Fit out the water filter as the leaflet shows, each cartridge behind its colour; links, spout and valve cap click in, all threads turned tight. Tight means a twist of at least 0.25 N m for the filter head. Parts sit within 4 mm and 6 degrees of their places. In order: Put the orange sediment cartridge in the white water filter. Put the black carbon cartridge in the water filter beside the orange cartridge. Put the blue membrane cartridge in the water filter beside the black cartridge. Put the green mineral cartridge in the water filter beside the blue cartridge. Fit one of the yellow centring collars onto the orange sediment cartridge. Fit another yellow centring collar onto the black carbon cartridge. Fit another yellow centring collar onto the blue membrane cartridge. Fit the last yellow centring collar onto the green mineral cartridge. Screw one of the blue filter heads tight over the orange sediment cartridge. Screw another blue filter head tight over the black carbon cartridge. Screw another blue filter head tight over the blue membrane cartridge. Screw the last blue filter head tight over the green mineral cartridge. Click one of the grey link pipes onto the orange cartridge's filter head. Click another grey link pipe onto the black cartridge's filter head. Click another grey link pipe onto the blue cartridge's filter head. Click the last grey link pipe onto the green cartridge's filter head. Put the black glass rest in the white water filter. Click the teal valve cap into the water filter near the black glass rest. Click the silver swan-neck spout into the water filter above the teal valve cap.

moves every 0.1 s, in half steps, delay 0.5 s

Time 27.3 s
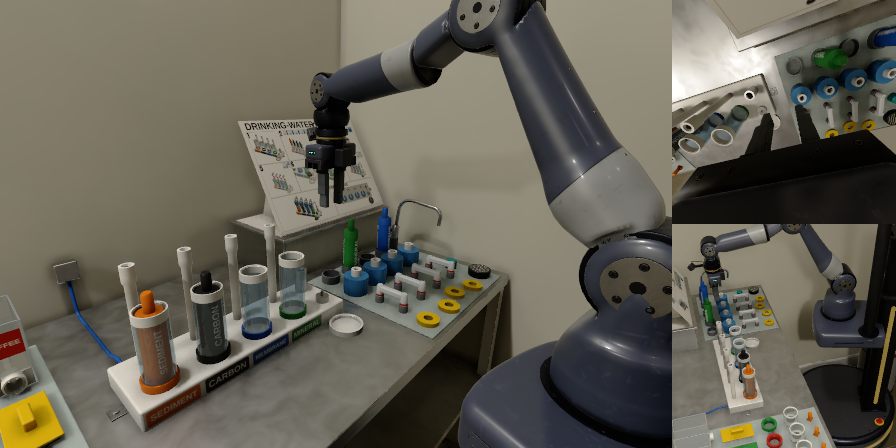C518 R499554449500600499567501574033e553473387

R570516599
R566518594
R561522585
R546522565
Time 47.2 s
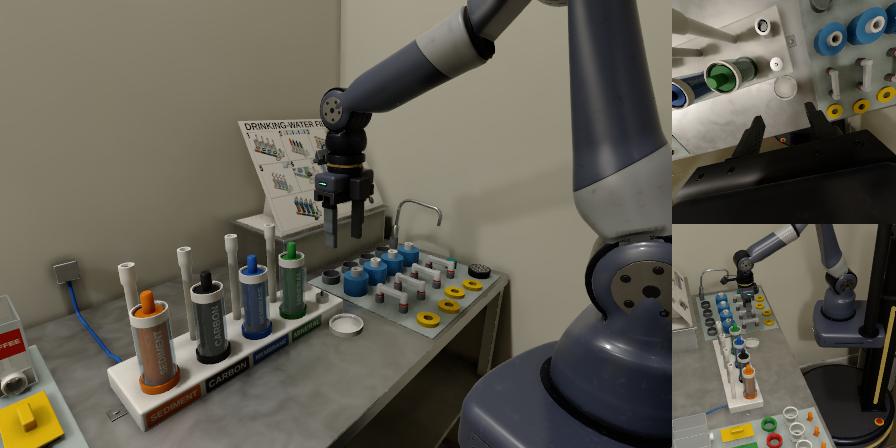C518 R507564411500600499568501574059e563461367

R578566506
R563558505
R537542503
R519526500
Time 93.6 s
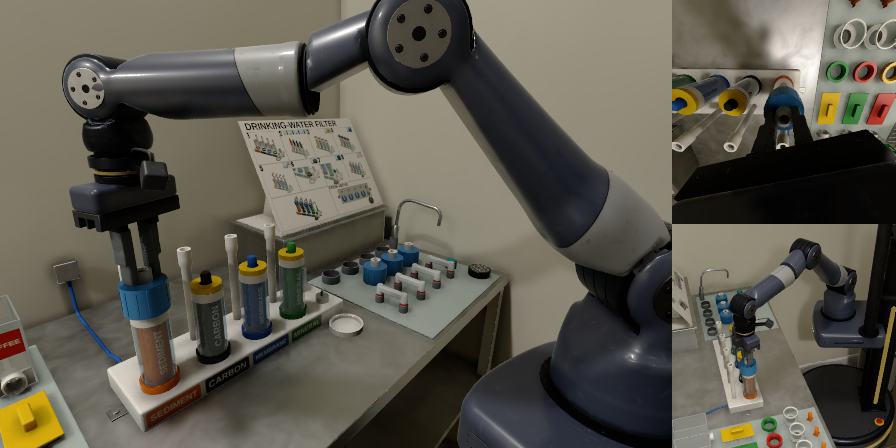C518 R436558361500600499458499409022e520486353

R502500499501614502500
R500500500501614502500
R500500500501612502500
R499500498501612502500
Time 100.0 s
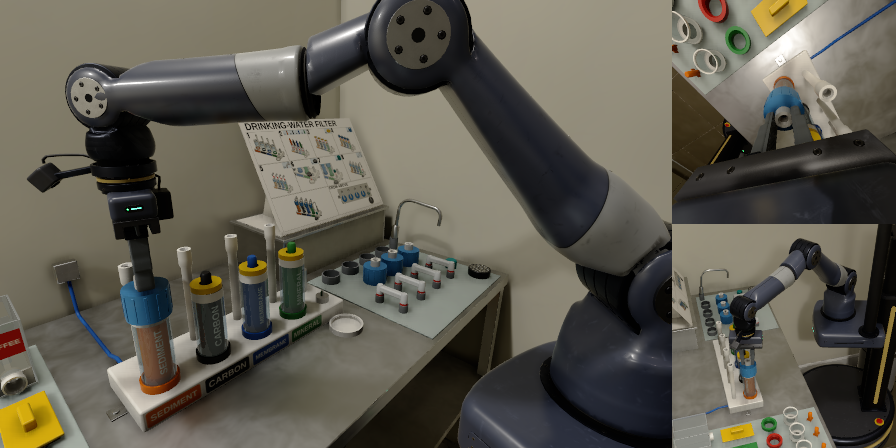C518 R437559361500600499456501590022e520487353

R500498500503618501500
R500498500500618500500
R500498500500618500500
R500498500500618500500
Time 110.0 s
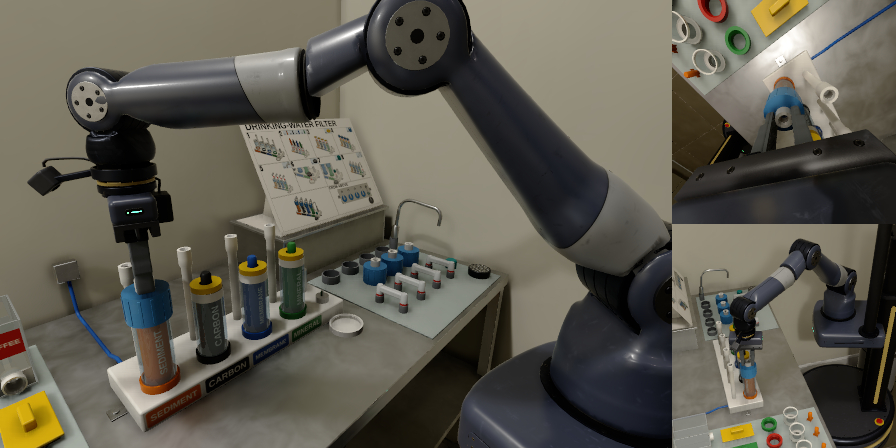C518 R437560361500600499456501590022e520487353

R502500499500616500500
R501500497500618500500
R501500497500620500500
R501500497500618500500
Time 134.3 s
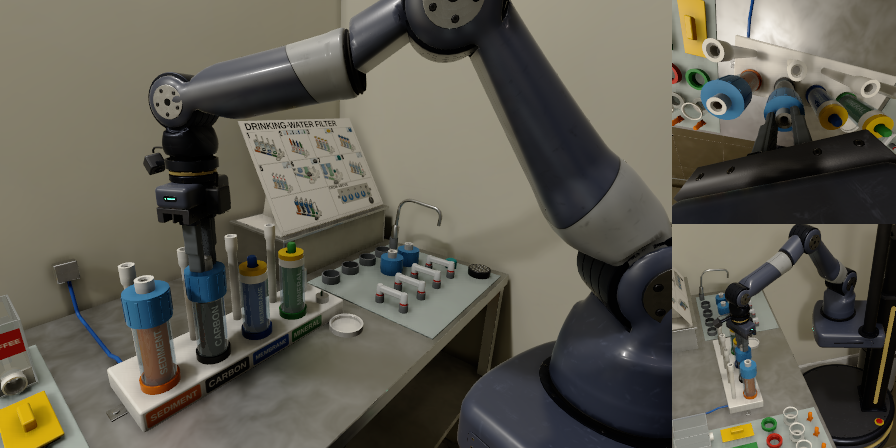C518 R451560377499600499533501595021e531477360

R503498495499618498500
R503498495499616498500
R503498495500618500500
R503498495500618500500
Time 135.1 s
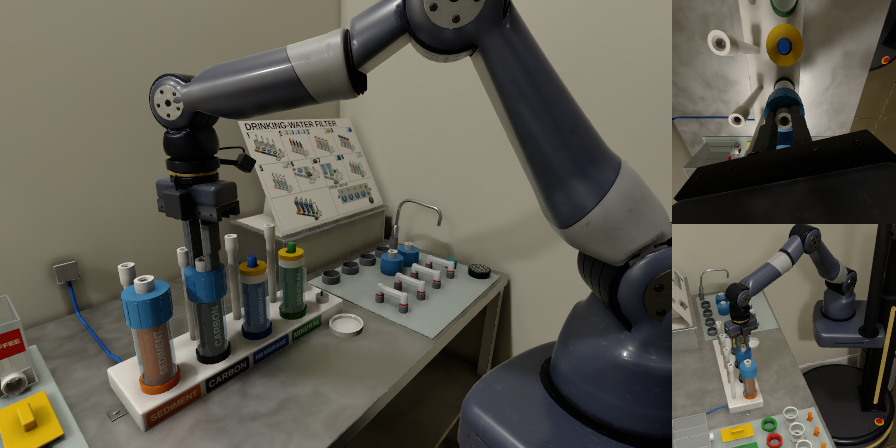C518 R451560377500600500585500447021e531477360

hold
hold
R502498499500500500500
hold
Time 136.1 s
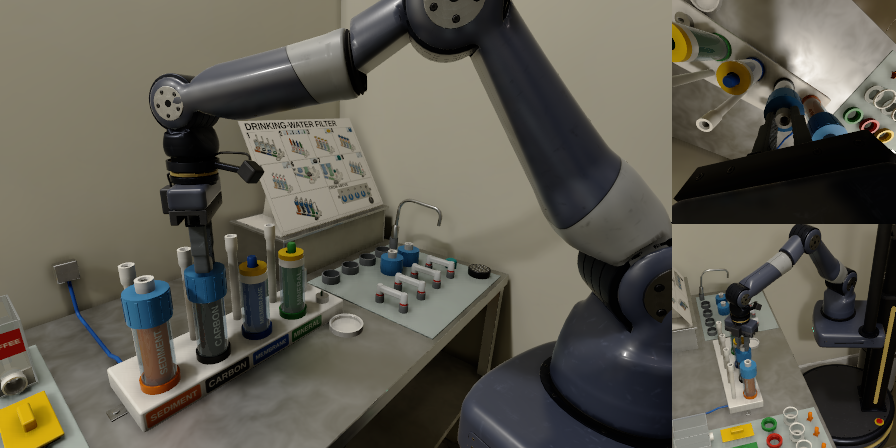C518 R451560377500600499511499401021e530477360

R503498501498384501500
R503498501498382501500
R503498501500382500500
R502498499500382500500
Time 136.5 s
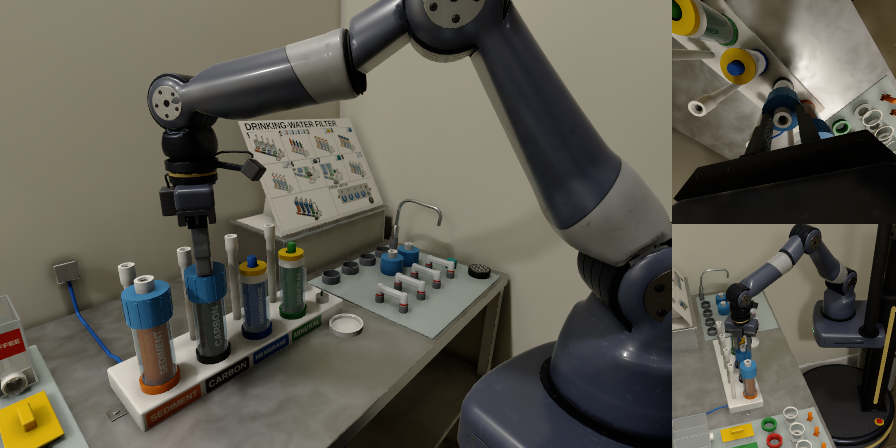C518 R451560376500600500550500413034e530477359

R502498499500384500500
R502500499500384500500
R502500499500384500500
R502498499500382500500
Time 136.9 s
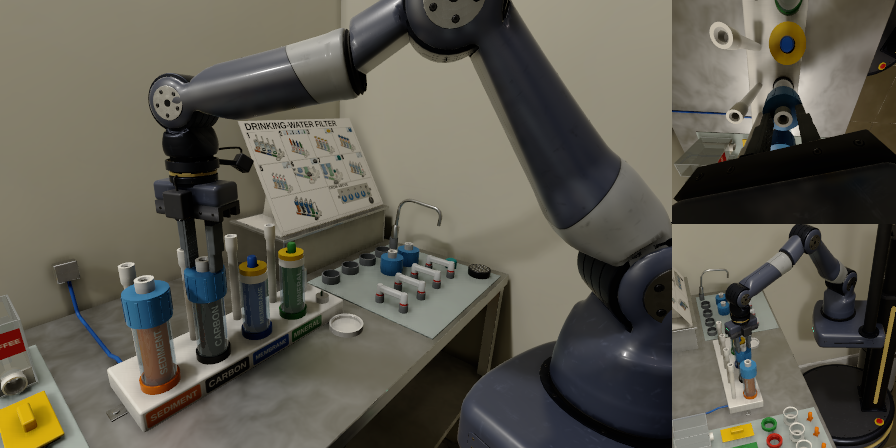C518 R451560377500600499596500473034e530477360

R502498499498380501500
R502498499498382501500
R503498501500384500500
R503498501500384500500
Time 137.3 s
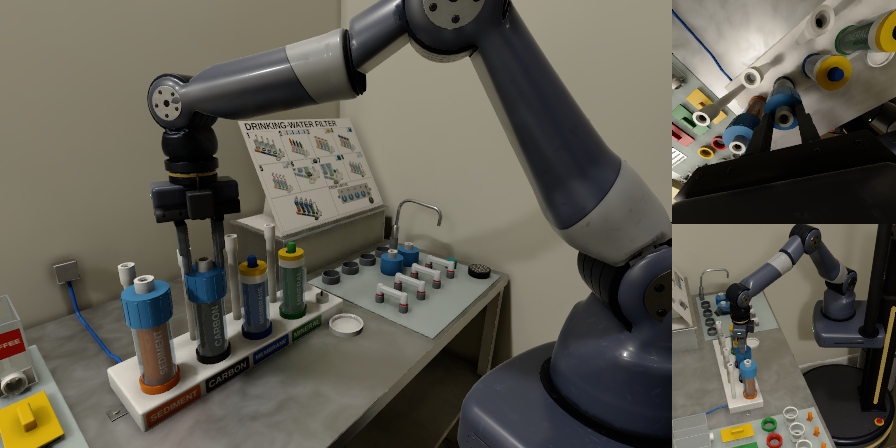C518 R451561377500600499581500558034e530477359

R502498499500384500500
R502498499500380500500
R504498499500382500500
R504498501500386500500
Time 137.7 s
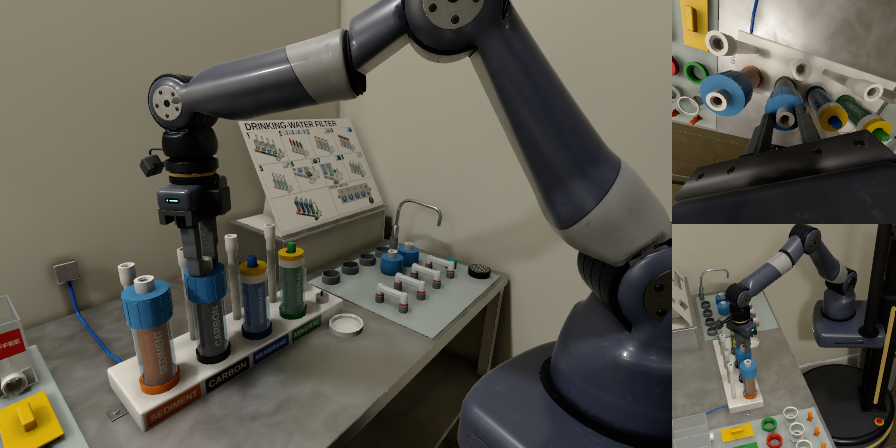C518 R451561377500600499504501600034e530477360

R503498501500404500500
R502498499500432500466
R502500499501488502500
R502498499501542502500
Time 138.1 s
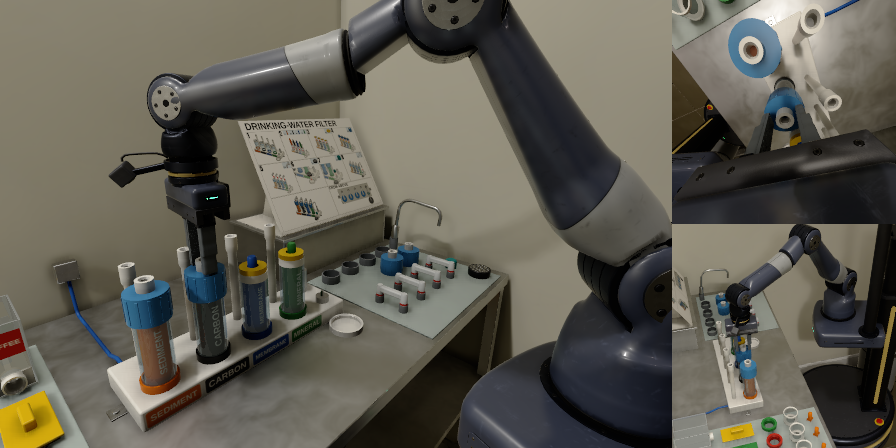C518 R451560377500600499419501558034e530477359

R502498499500584500500
R504498501500608500500
R504498501500616500500
R504498501500618500500
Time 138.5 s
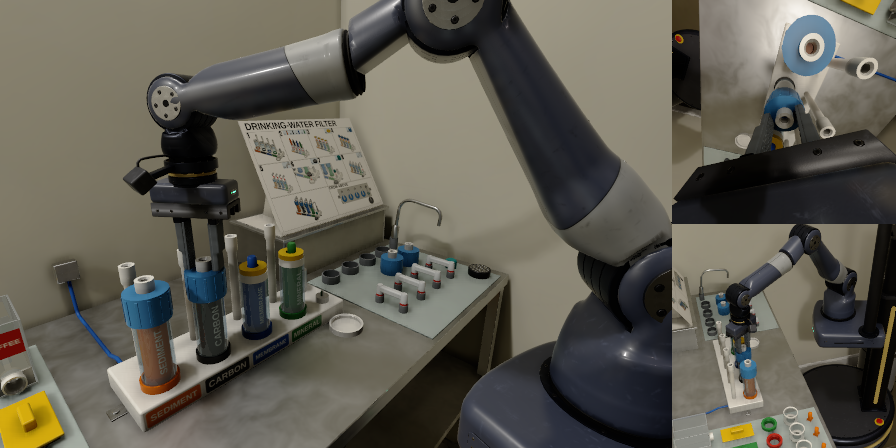C518 R451560377500600500401500512029e530477359

R506498498500618500500
R506498498500618500500
R506498498500618500500
R506498498500620500500
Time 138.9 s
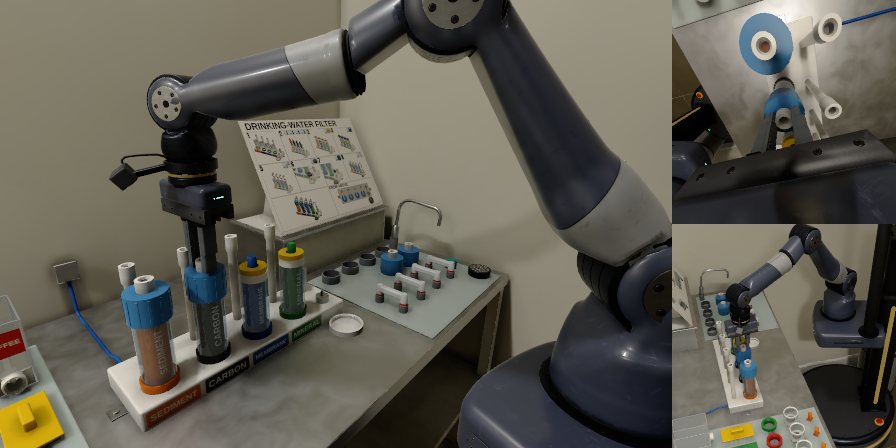C518 R451561377500600500438500579022e530477359

R505498496500618500500
R505498496500618500500
R505498496500618500500
R504498494500618500500
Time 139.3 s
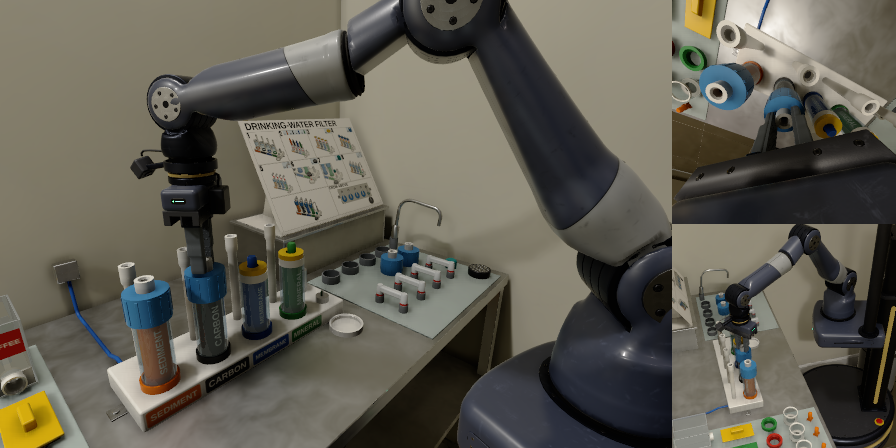C518 R451561377500600499511501599022e530477360

R504498494500620500500
R504498494500616500500
R503498495500618500500
R502498493500614500500
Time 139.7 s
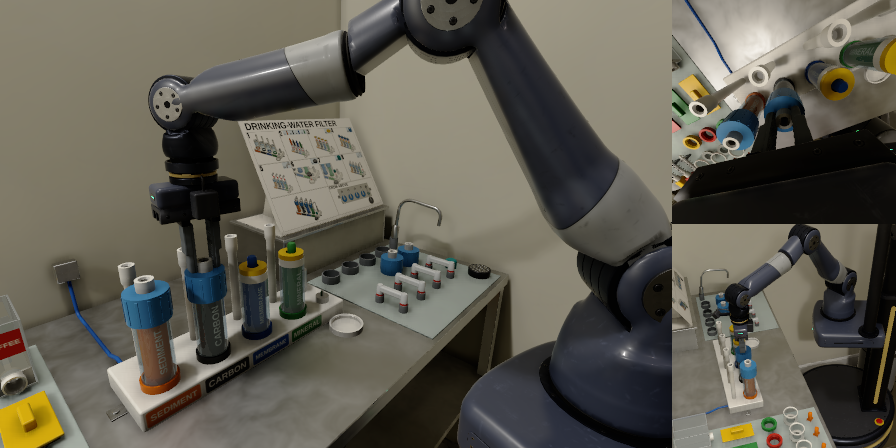C518 R451561377500600499590501544022e530477360

R500498494500600500500
R501498497500586500500
R504498499500572500500
R506498498500560500500
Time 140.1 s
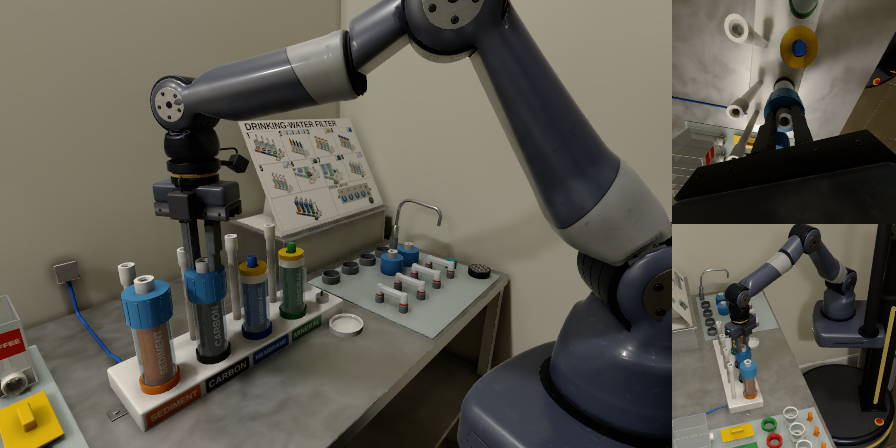C518 R451561377499600499594500467022e530477360

R506498498500560500500
R505498496499556498500
R503498497499536498500
R503498497500514500500
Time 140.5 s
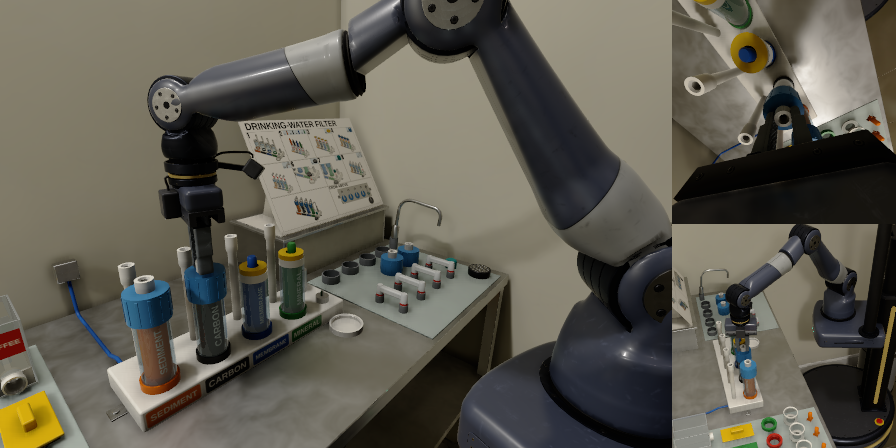C518 R451561377499600499551500414021e530477360

hold
hold
R502498499500500500500
hold
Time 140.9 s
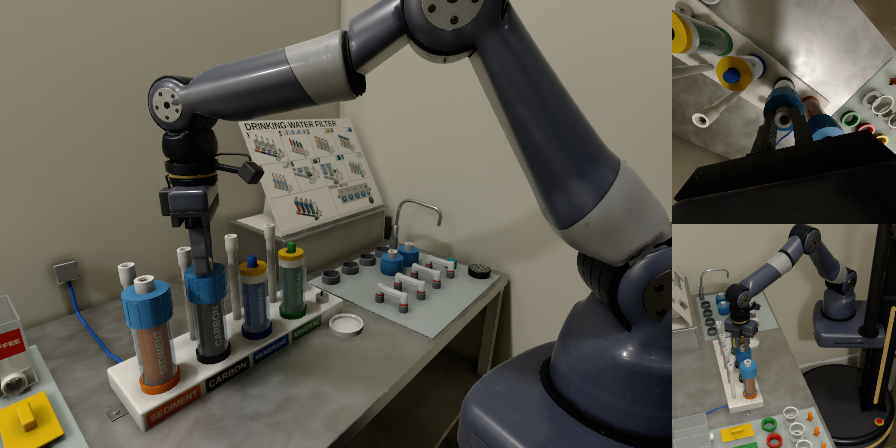C518 R451561377500600500514500401023e530478360

hold
hold
R502498499500500500514
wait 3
R504492499
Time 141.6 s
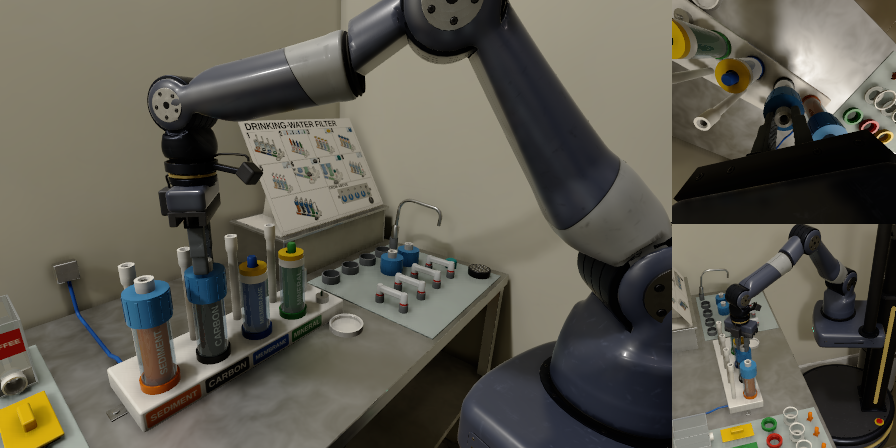C518 R451561377500600500513500401022e530478360

R504474499500502500500
R513456506500498500500
R531442530500488500500
R552448557500476500505
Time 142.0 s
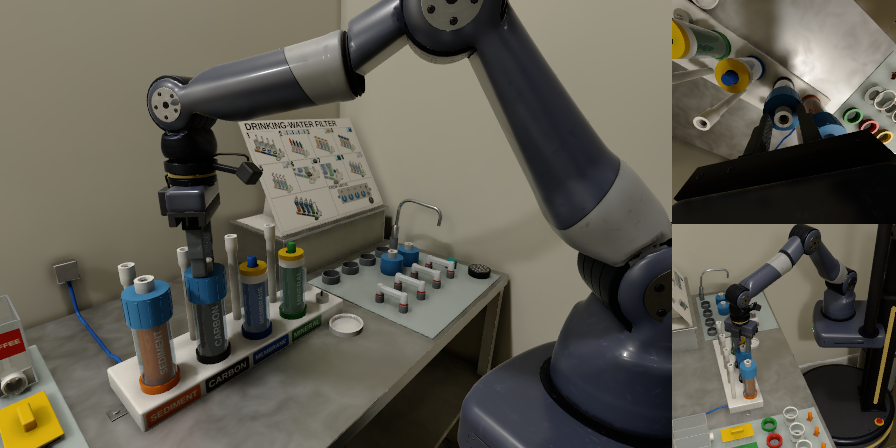C518 R451561377500600500513500401036e530478360

R571478578498462501500
R581508589498450501500
R583526593500442500500
R583532593502438499500
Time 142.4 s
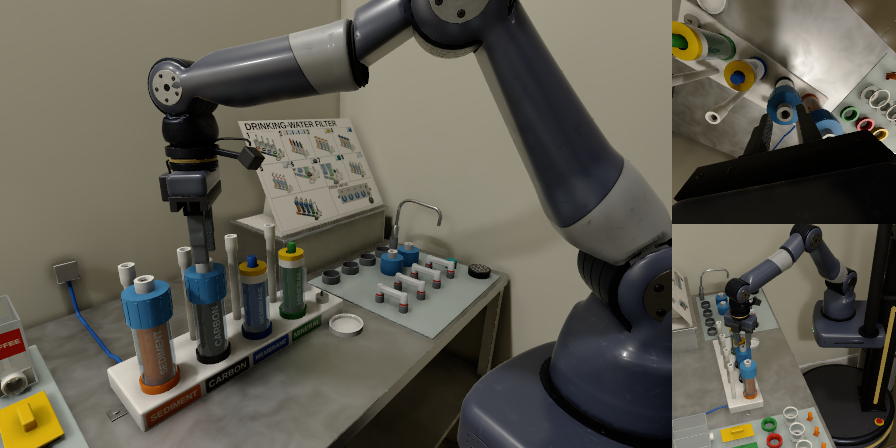C518 R453554378500600500514500401036e532476359

R582534591502434499500
R581536589500430500500
R582536591500428500500
R582534591500426500500
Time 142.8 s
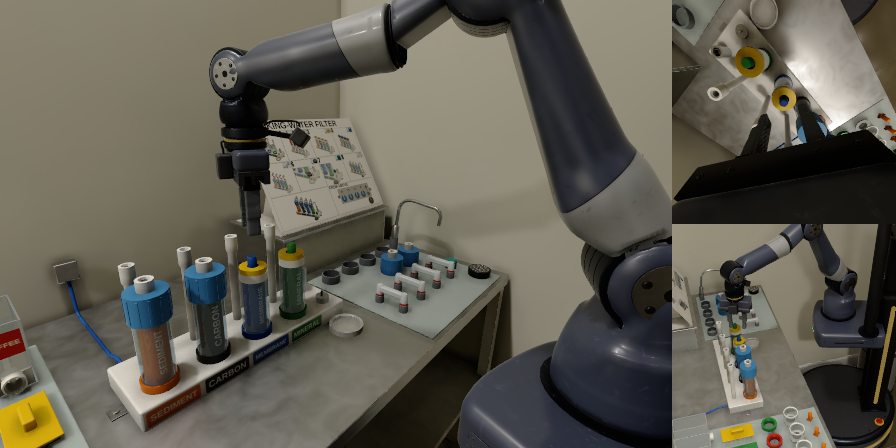C518 R468552396499600499544499410041e542470364

R581534589500426500500
R582536591502424499500
R582536591502426499500
R580534590500428500500
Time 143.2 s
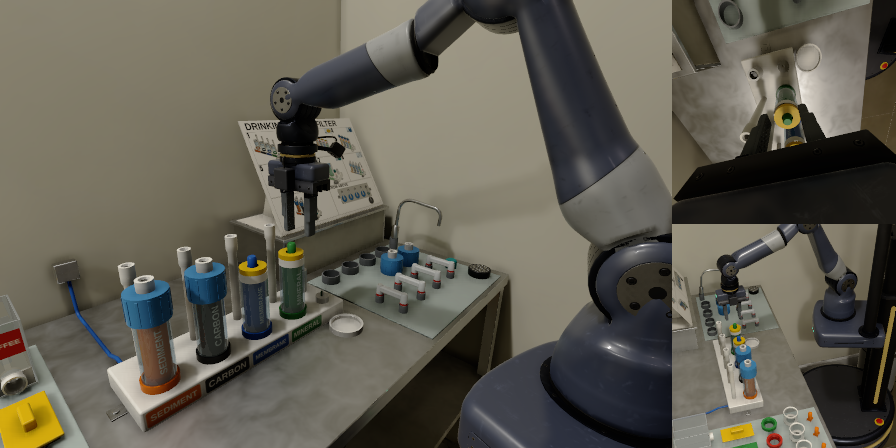C518 R486560416499600499583500444041e550468372

R582536591500430500500
R581536589502434499500
R580536590502438499500
R576538587502444499500
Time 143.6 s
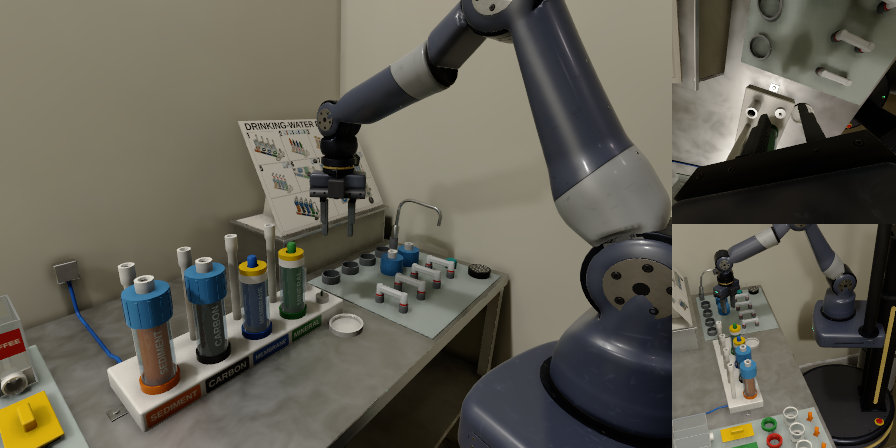C518 R503568436499600499600501497041e555469381

R571538578502454499500
R558536561500464500500
R539532542500476500500
R520522523502488499500
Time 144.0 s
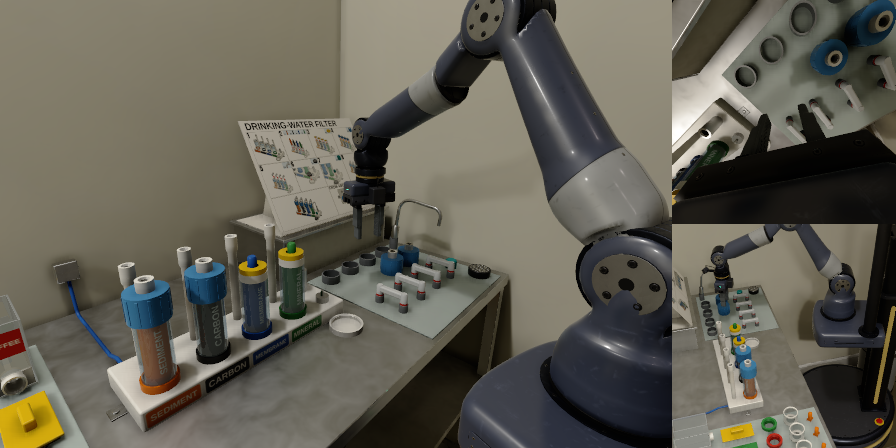C518 R521576456499600499589501546041e559474393

R509510508
hold
hold
hold
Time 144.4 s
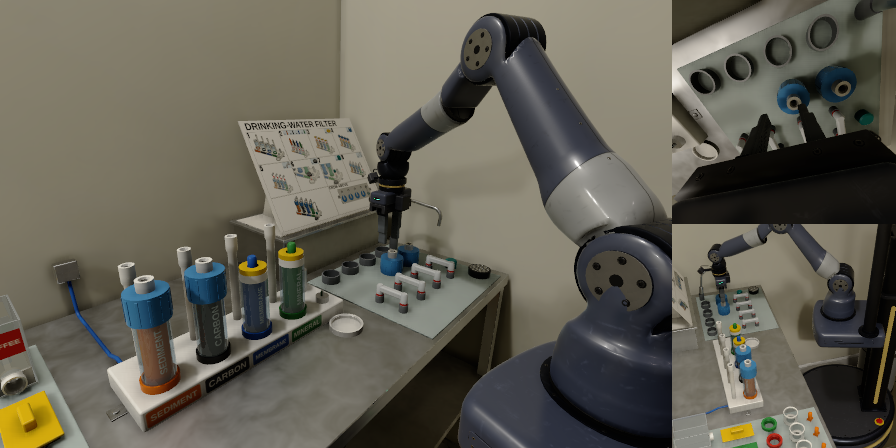C518 R536585473499600499568501573041e564483407

hold
R501518497
R501536497
R501540497
R502530499
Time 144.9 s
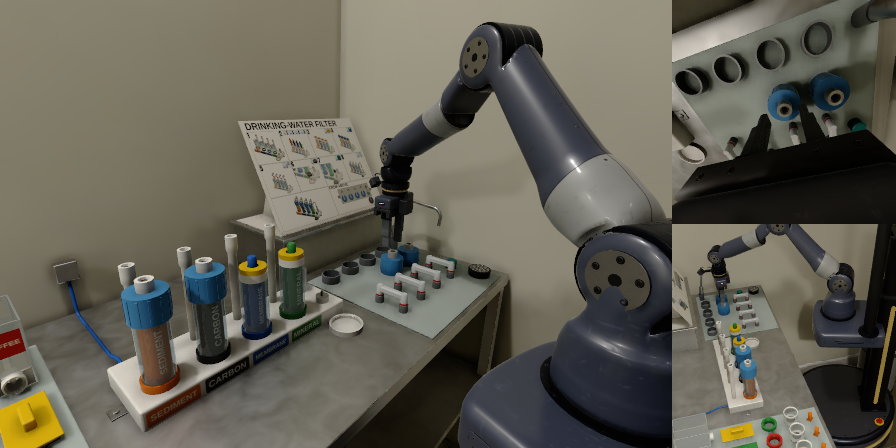C518 R537587474500600500567500574041e565484408

R502516499
hold
hold
R501498497500500500460
R501498497500500500460
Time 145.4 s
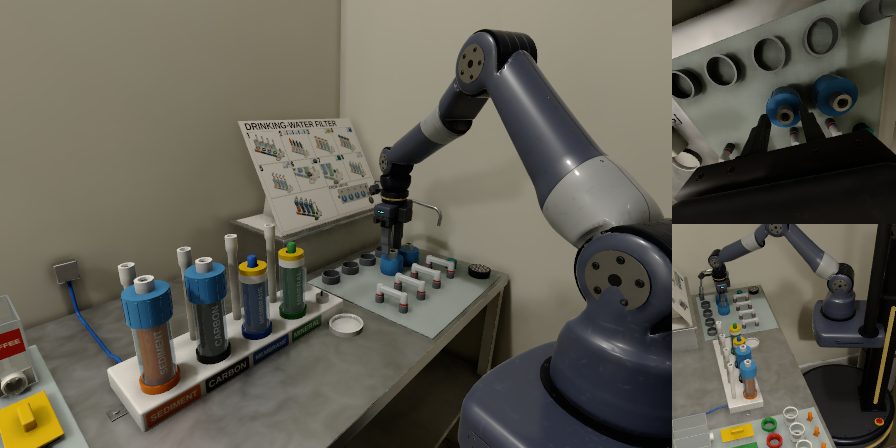C518 R537593474500600500567500574041e564486410

R502498499500500500460
hold
hold
hold
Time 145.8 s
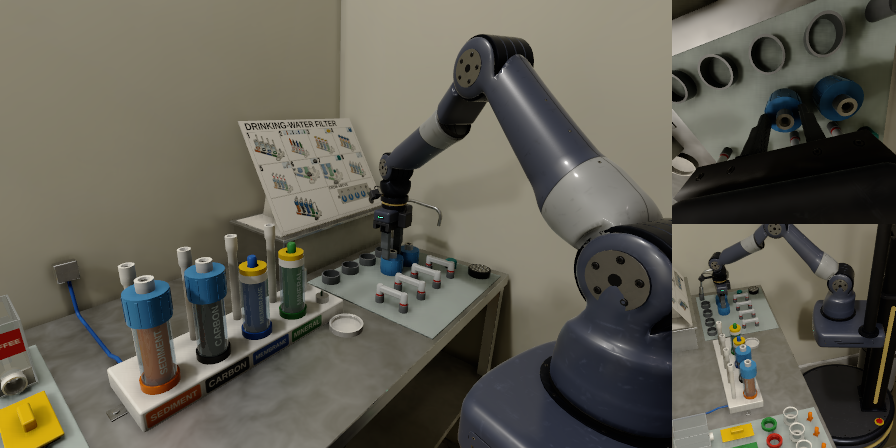C518 R537595474500600500567500574041e563487411

hold
hold
R494480489501494502500
R482460478501484502500
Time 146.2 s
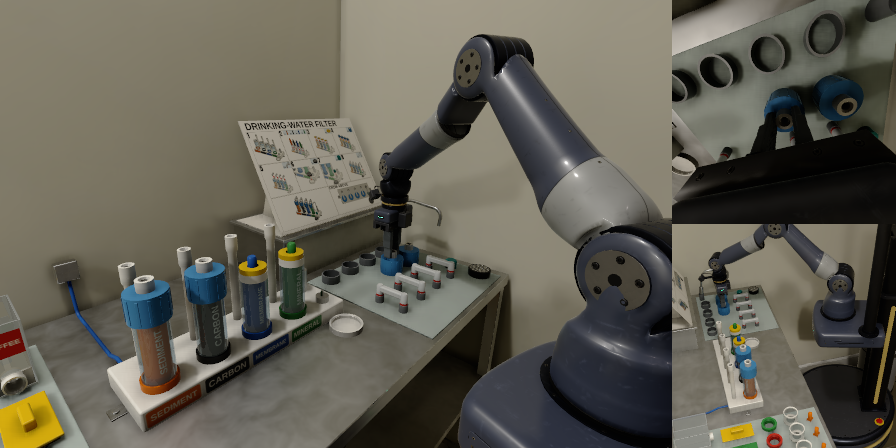C518 R537595474500600500567500574022e563487411

R462444455500464500500
R445436434499442498500
R435432422500424500500
R432436421500416500500
R435442422500414500500
R441446427498414501500
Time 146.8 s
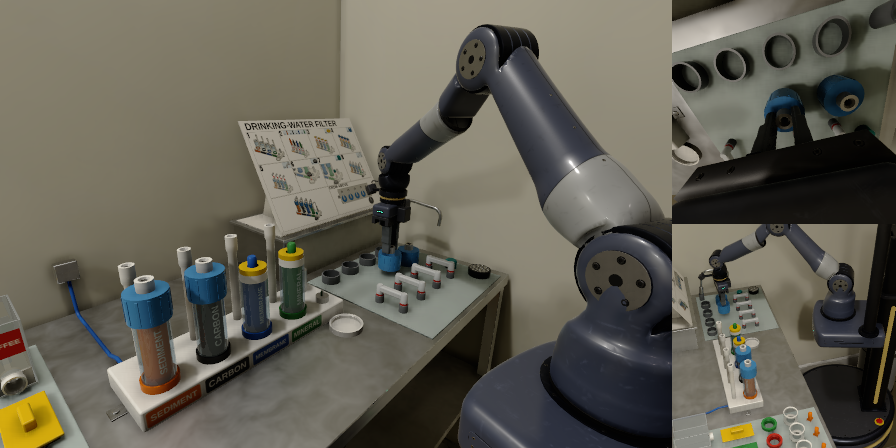C518 R534590471499600500560501580022e563484408

R442446431498412501500
R442448432500412500500
R444450432500412500500
R445450434498412501500
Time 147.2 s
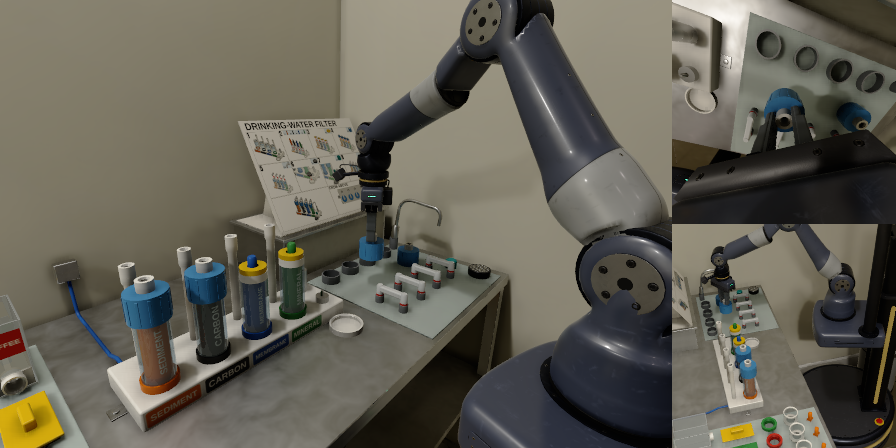C518 R518575452500600501497499600022e559473392

R445452436498414501500
R445450434501414502500
R444450432501412502500
R442448431500412500500
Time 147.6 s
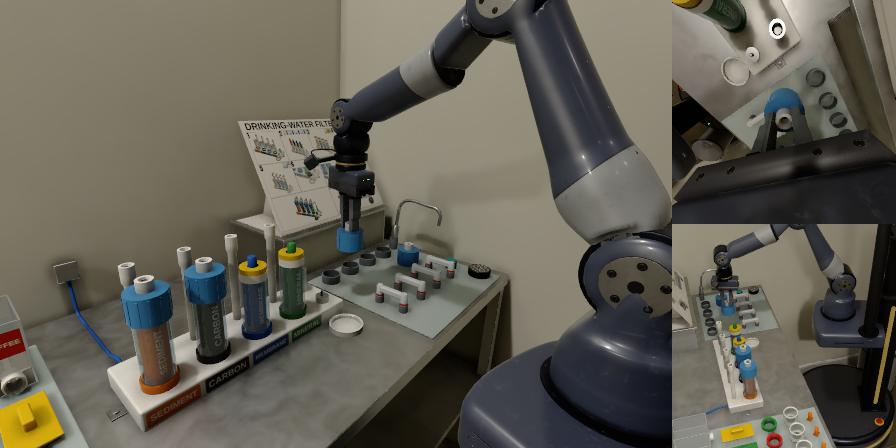C518 R506565439500600500442500582022e557469384

R440448431500414500500
R436446426500412500500
R432450419498414501500
R429462416498418501500
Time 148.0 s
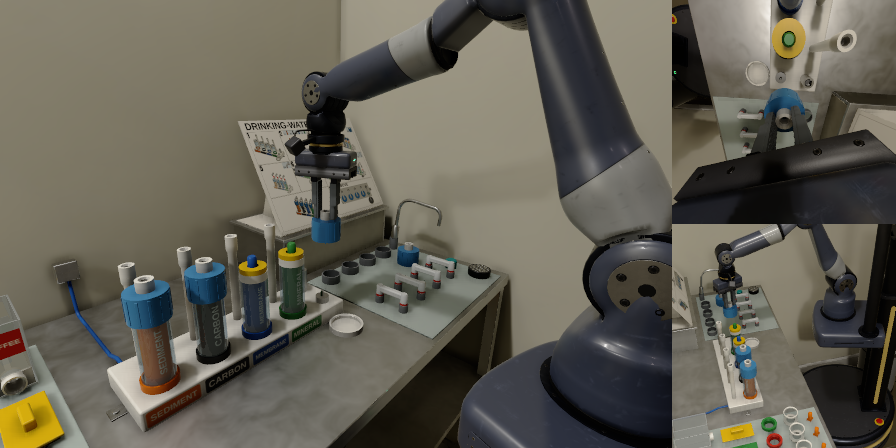C518 R494554424499600500404499528022e556466375

R435498424500430500500
R451536440500448500500
R472548465498470501500
R492542488
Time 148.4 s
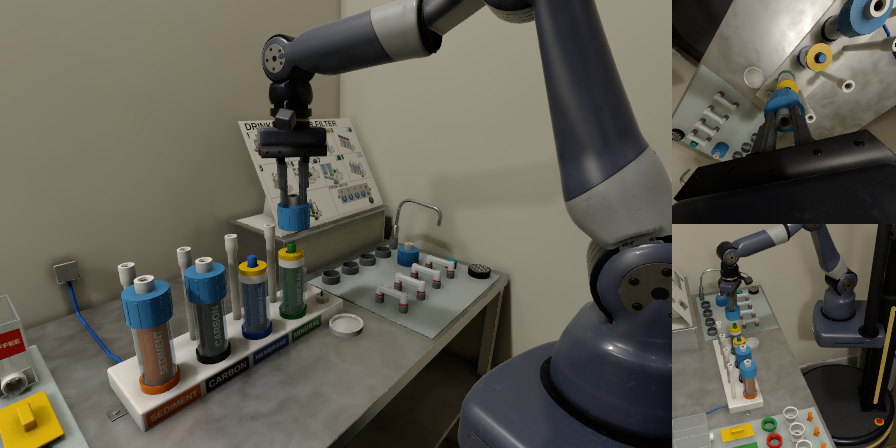C518 R479542408499600500407500462022e552465368

R502524499
hold
hold
hold
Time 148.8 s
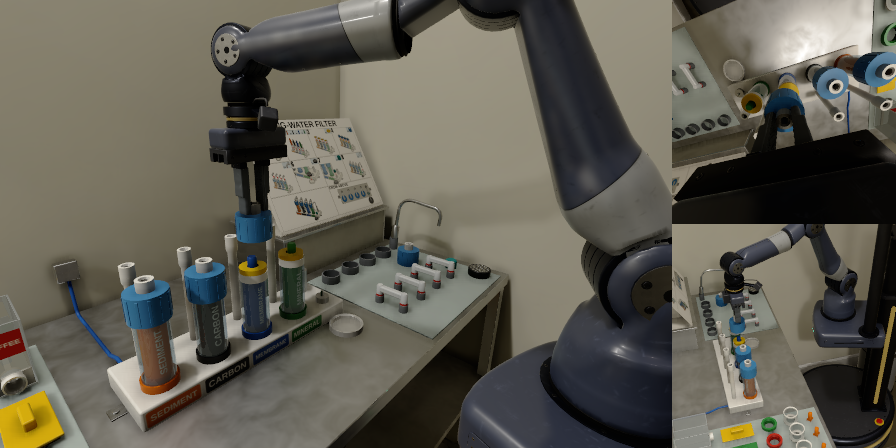C518 R466545393500600500435500424022e544468364

hold
hold
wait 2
R503510501
R503524501
